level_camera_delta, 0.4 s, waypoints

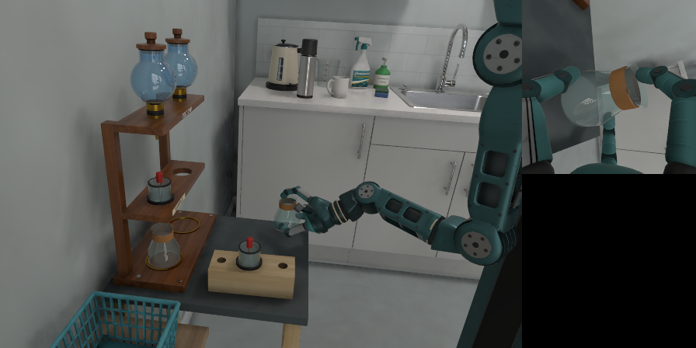R 102 521 944, -65 33 69, 52 -47 71, 80, tips 0 -49 152, 40 23 152, -43 25 152. Camera 588, 2 40 92, 100 -5 0

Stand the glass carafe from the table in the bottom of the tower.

R500488500500499500485t500511498i491495499m515489497
